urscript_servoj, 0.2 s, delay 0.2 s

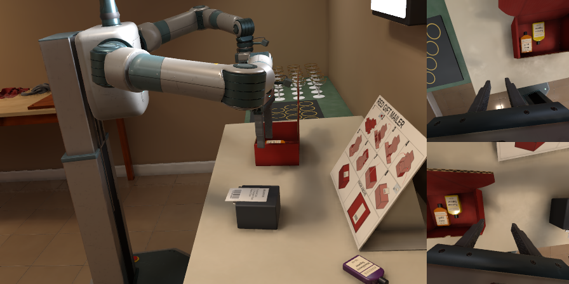R joints 82 38 -90 118 82 -88 107, 522 -152 128, 0 1 -100, -46 -89 -1, 78. L joints 101 50 -103 118 94 -83 52, 530 257 202, 0 0 -100, -26 -97 0, 41. Torso joints 733. Base. Camera 320 -1438 632, 2 93 -36, 99 -6 -11
servoj([1.4351, 0.6661, -1.5652, 2.0523, 1.4360, -1.5446, 1.8664]) # right
rq_move(99) # right
servoj([1.7715, 0.8814, -1.7946, 2.0626, 1.6464, -1.4516, 0.9018]) # left
rq_move(172) # left
set_torso([0.733])
set_base([0.000, 0.000, 0.0000])

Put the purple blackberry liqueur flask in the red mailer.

servoj([1.4326, 0.9165, -1.5604, 2.0378, 1.4470, -1.5248, 1.7190]) # right
servoj([1.7704, 0.8804, -1.7956, 2.0619, 1.6448, -1.4513, 0.9023]) # left
